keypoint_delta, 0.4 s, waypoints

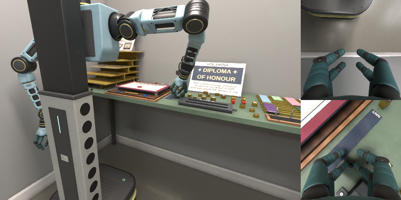R 178 249 978, -14 88 45, 96 0 28, 27, tips 18 -22 131, 19 22 131, -19 15 131, -19 -14 131. L -677 590 877, -7 98 -17, -39 -19 -90, 25, tips 18 21 131, 19 -21 131, -19 -21 131, -19 21 131. Base. Camera 1074, 0 29 96, 100 -2 0

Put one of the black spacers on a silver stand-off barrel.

R480450500504500501496500499t500500500i500500500m500494498r500506498 L500500501498500495501501503t500500500i500499500m500500499r500500500 B500500500
